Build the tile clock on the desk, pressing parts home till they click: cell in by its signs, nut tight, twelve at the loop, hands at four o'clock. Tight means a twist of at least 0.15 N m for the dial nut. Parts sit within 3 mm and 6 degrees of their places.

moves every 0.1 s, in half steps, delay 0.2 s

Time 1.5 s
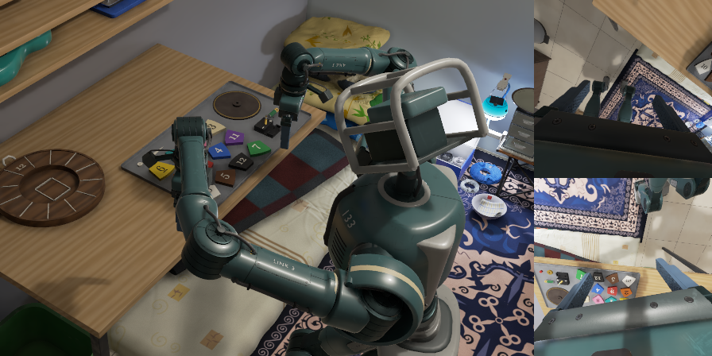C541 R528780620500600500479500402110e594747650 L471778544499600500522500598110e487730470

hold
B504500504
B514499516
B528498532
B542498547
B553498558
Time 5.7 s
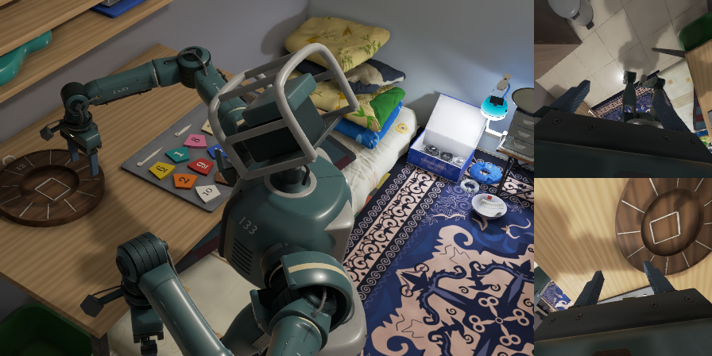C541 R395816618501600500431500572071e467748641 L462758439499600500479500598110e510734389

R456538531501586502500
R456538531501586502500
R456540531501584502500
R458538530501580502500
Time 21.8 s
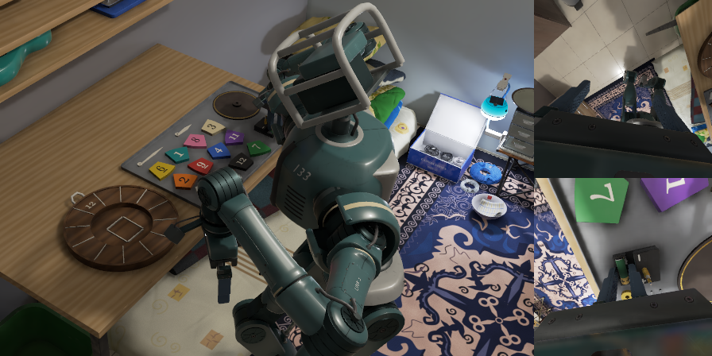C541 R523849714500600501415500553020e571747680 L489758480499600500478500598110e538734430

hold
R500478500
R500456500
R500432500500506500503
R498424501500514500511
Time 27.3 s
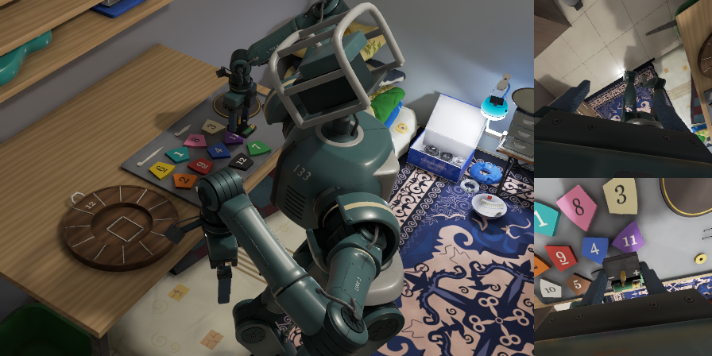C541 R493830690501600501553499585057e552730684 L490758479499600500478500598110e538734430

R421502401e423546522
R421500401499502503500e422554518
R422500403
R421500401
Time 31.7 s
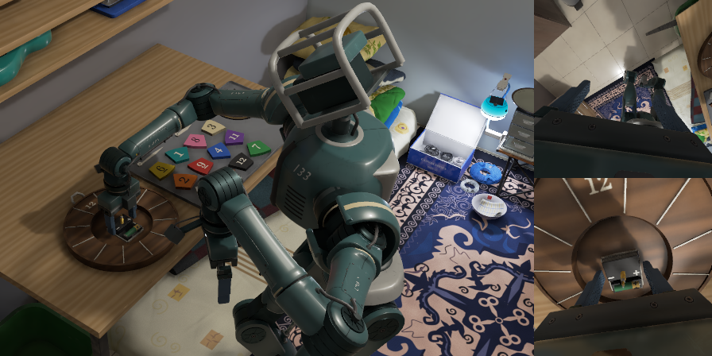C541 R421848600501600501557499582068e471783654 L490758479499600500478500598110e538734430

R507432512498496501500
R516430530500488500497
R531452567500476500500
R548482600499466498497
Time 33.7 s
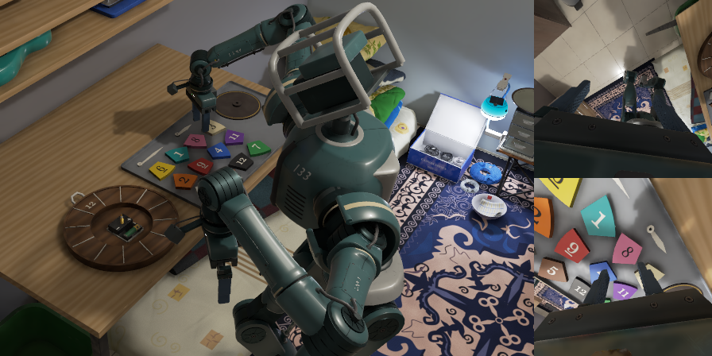C541 R466834694500600500450500587051e532742690 L490758479499600500478500598110e538734430

R557498620501458497500
R556500618501458497495e510520503
R557500620502458499500
R555504614500458500500
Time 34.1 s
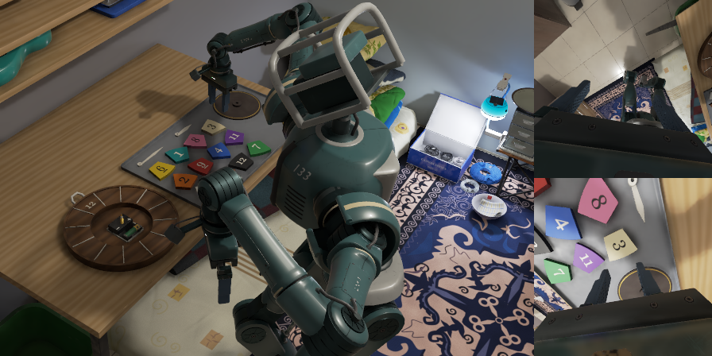C541 R480833722500600500424500565042e536740690 L490758479499600500478500598110e538734430

R549516599499464498500
R537532576501472497500
R520546544502484499500
R506550517
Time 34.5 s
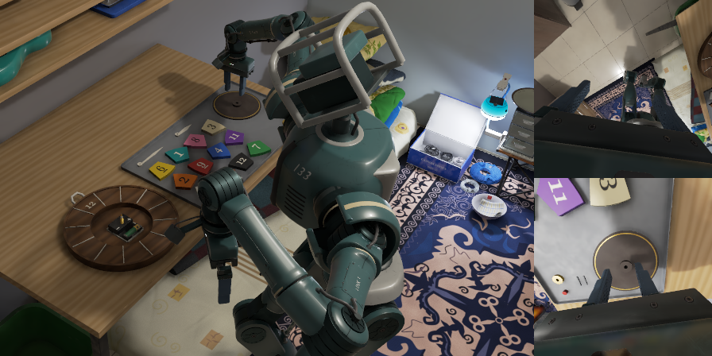C541 R490836744500600499410500543042e534747691 L490758479499600500478500598110e538734430

R501536502502498499500
R498518501
hold
hold
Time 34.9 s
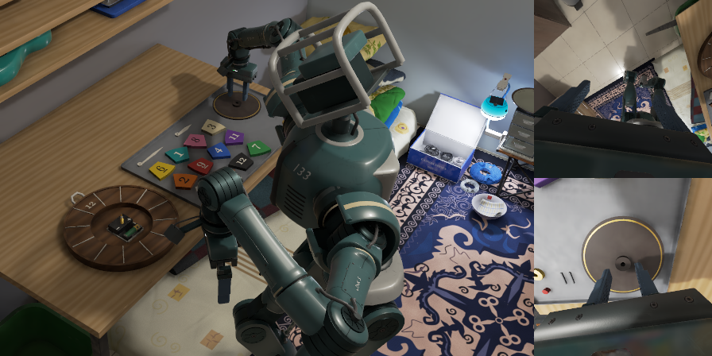C541 R492844748500600500408500539042e527753691 L489758479499600500478500598110e538734430

hold
R501512497
R499524496
R499528496
R499524498500498500500
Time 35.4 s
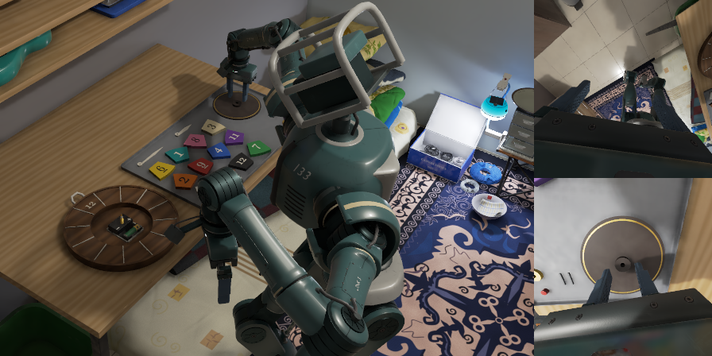C541 R492845748500600500408500539042e526754691 L490758479499600500478500598110e538733430

R500514500
hold
hold
R500500500500500500460
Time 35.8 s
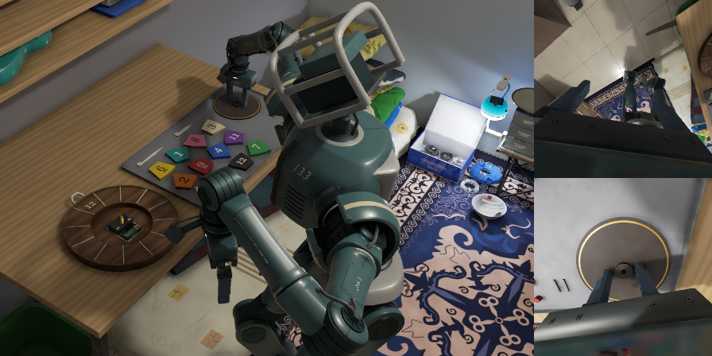C541 R492850747500600500407500538042e523756691 L490758479499600500478500598110e538733430

hold
hold
hold
hold
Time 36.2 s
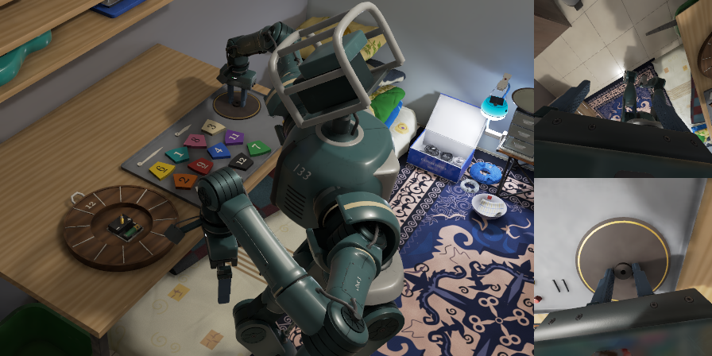C541 R492850747500600500407500538029e522756691 L490758479499600500478500598110e538733430

hold
R499480498
R499458496
R495436487498502501500
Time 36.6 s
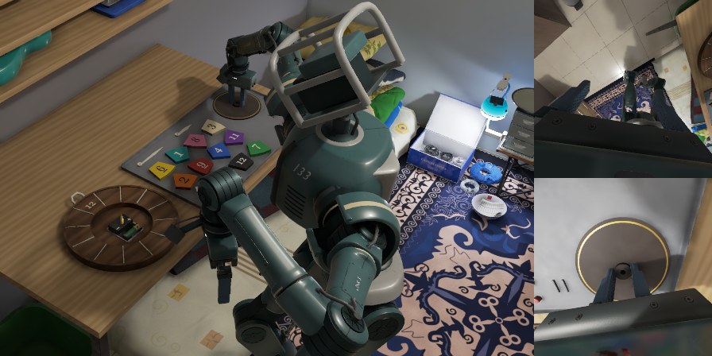C541 R491850747500600500407500538028e522756691 L489758479499600500478500598110e538733430

R488428474e557466498
R476436451500500500500
R464454430
R453476407500498500500
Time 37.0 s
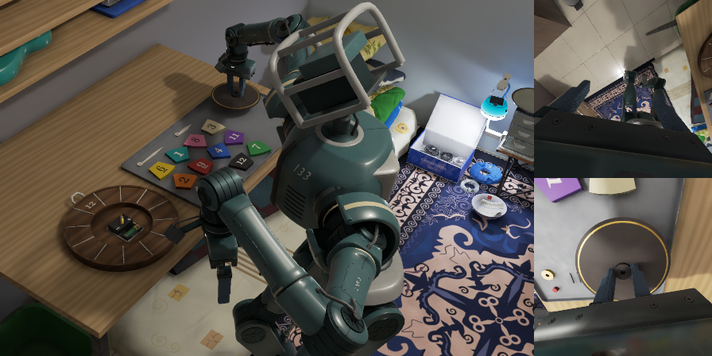C541 R490839744500600500408500538028e531750691 L489758479499600500478500598110e538734430

R448492393
R444500384
R444500382498500501500
R444502384e492500501
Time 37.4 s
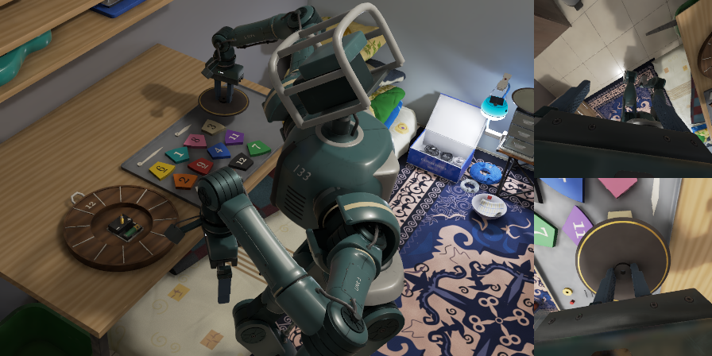C541 R480832724501600501407500537028e538742690 L489758479499600500478500598110e538734430

R444502384498498501500
R442500385
R444500384498500501500
R444502384498500501500
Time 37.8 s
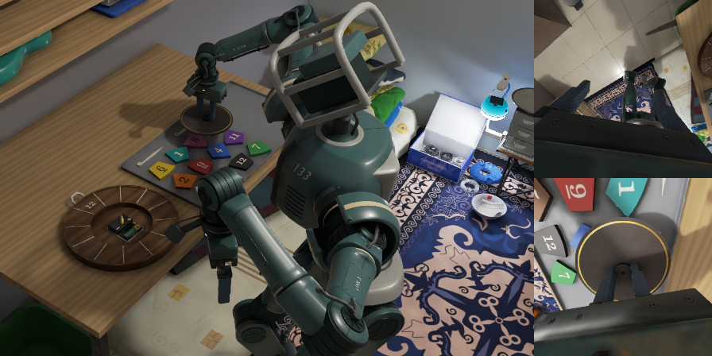C541 R468832699500600501407500536028e535742690 L490758479499600500478500598110e538733430

R444502384
R445500386
R444500384498498501500
R445500386
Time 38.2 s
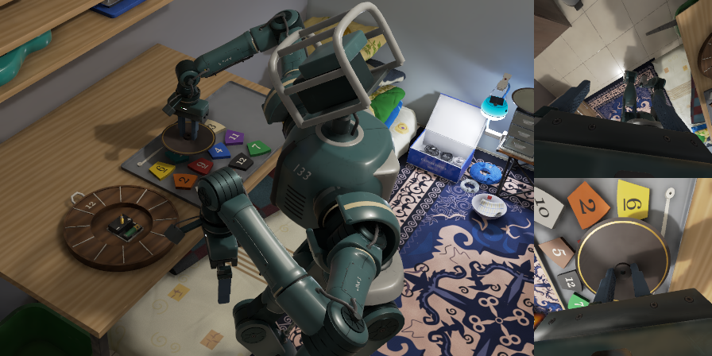C541 R458832678500600500407500536028e526746691 L490758479499600500478500598110e538734430

R444500384
R445500386
R444500384
R444500384e408552453
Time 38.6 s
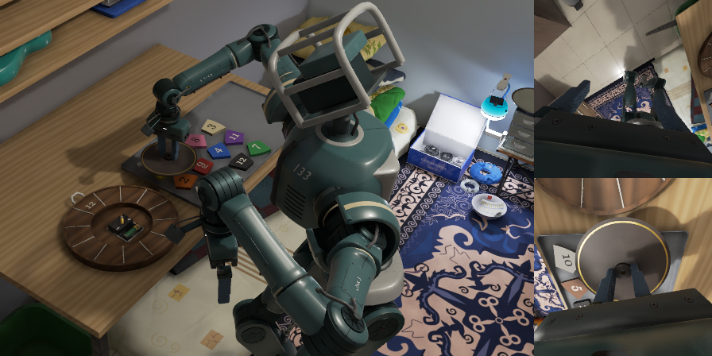C541 R445832651500600500406500535028e510757689 L490758479499600500478500598110e538734430

R444500384500498500500e406544443
R445500386e410538435
R446500388
R447500392501498502500
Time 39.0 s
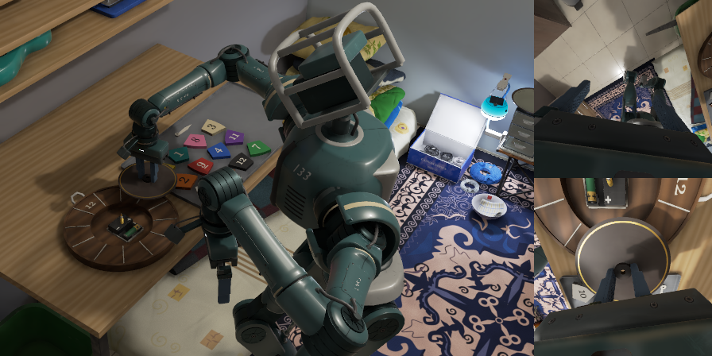C541 R434832627500600500406500535028e491768679 L489758479499600500478500598110e538734430

R452500400
R463502422
R474504448
R488506474
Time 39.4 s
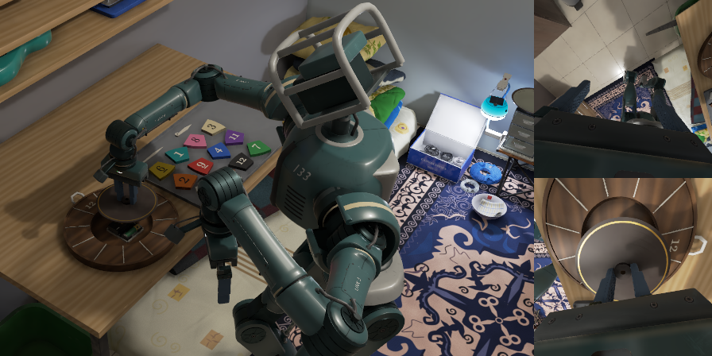C541 R423832605500600501406500534028e474774663 L489758479499600500478500598110e538734430

R497506492
R500504500
hold
hold
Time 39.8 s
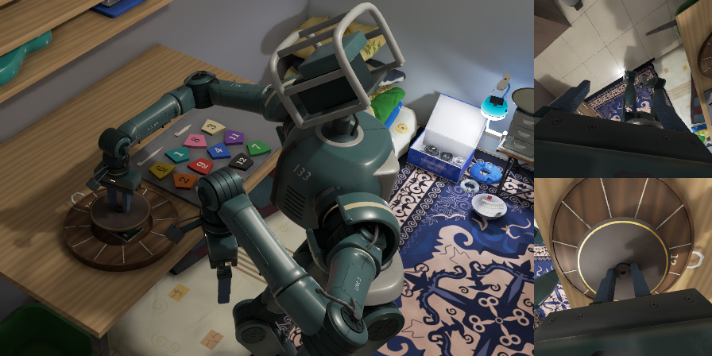C541 R421833600500600500406500534028e470776657 L490758479499600500478500598110e538734430

hold
R502510499499500498500
R502520499501500497500
R502524499
R500524500
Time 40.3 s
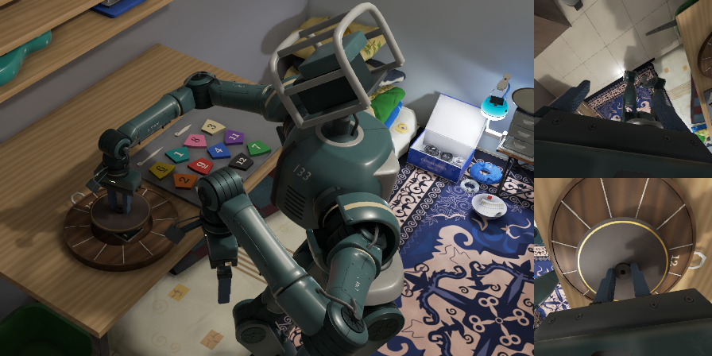C541 R421835600501600500406501534028e470776657 L490758479499600500478500598110e538734430

R500524500
R500524500
R500522500
R500522500
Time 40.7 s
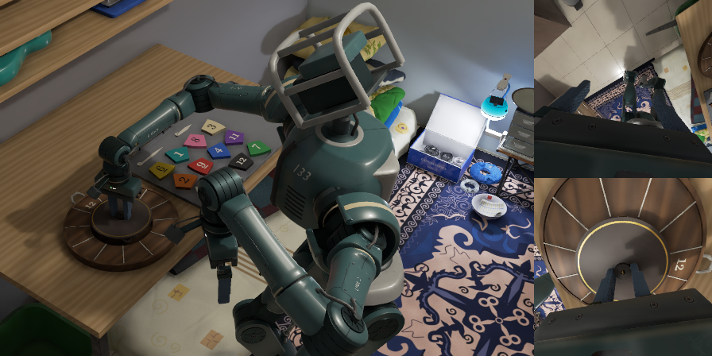C541 R421840600501600501406501534028e470778656 L490758479499600500478500598110e538734430

R500520500
R500518500
hold
hold
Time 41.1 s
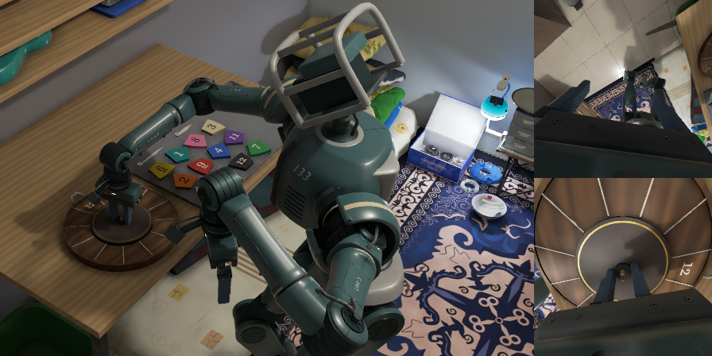C541 R421845600501600501406501534028e470780655 L489758479499600500478500598110e538734430

hold
R500502500
R500500500500500500513
hold
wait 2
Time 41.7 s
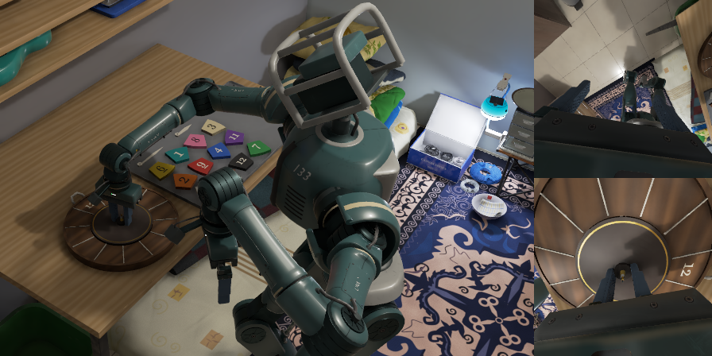C541 R421845600501600501406501534033e470780655 L490758479499600500478500598110e538734430

hold
hold
R500476500
R503454503
R518444521
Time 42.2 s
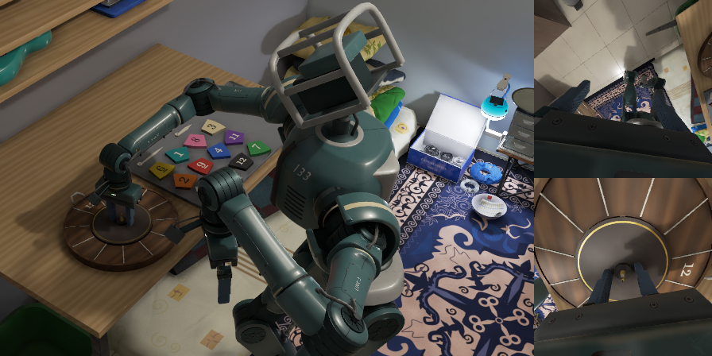C541 R421845600501600501406501534041e470780655 L489758479499600500478500598110e538734430

R537452544
R562470571
R581490592
R588500600
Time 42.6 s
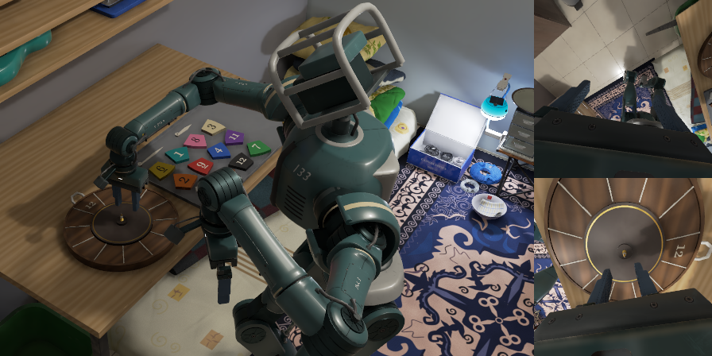C541 R425835604500600501406500534041e473776661 L489758479499600500478500598110e538734430

R588500600499502498500
R588500600
R588500600499500498497
R588500600
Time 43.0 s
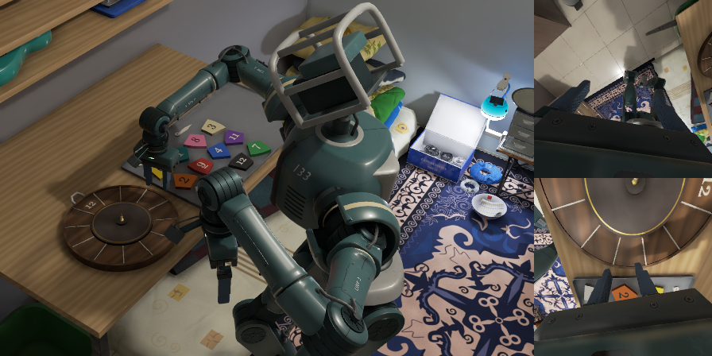C541 R442834624500600501406500534041e492768679 L489758479499600500478500598110e538734430

R589500602500502500500
R588500600
R588500600e609420507
R589498602e607428495
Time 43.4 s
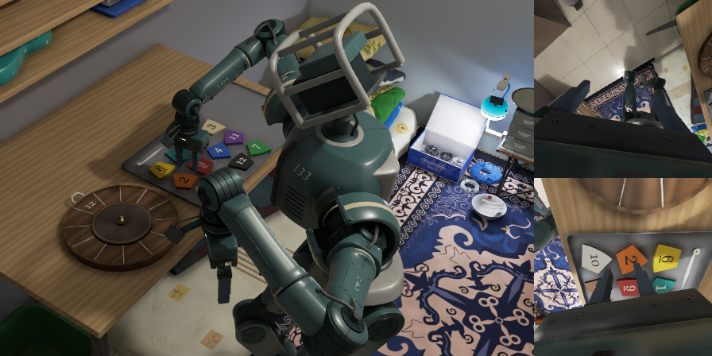C541 R461834645500600500406500535038e515753690 L490758479499600500478500598110e538734430

R589498602e603434485
R588500600e590440477
R586500600e579448473
R589500602e572458471
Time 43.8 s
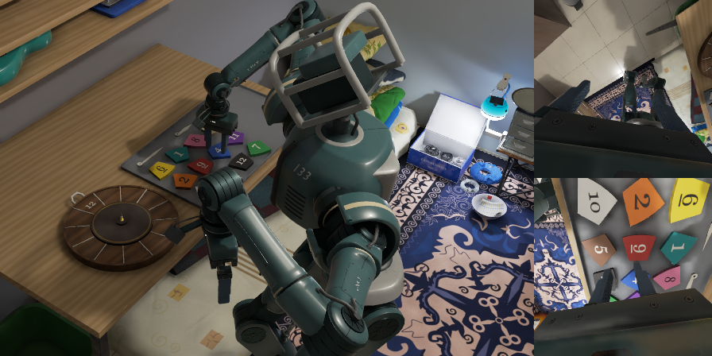C541 R480834666500600500406500535038e538737689 L490758479499600500478500598110e538734430

R589500603502502499500e566468471
R589498602e561482473
R589498602500500500497e559496476
R588500600e553506481
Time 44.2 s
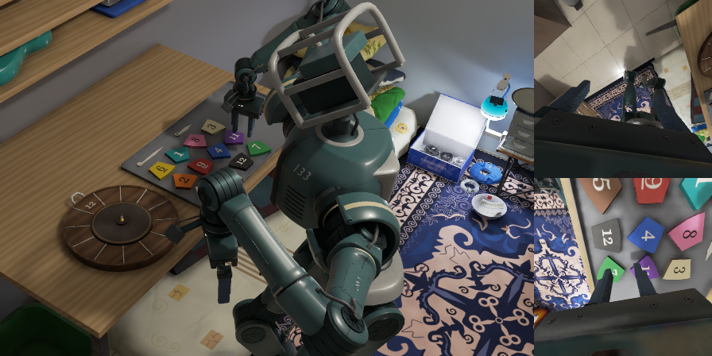C541 R500834690500600501407500536038e554728683 L490758479499600500478500598110e538734430

R588500600e545514483
R588500600501500497500e540522487
R587504596
R572522578
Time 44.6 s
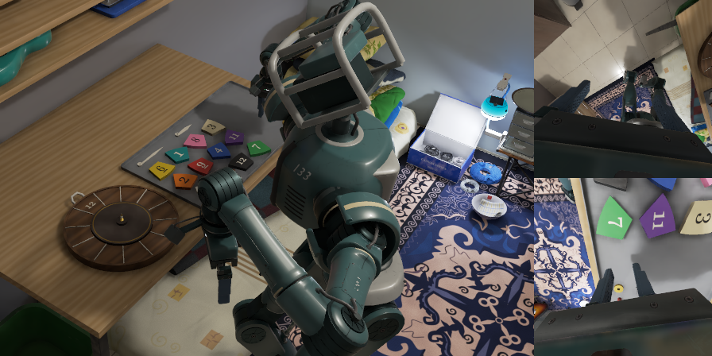C541 R516834708500600500407500536035e565729679 L490758479499600500478500598110e538734430

R554540559
R527554533
R509554512
R498538501
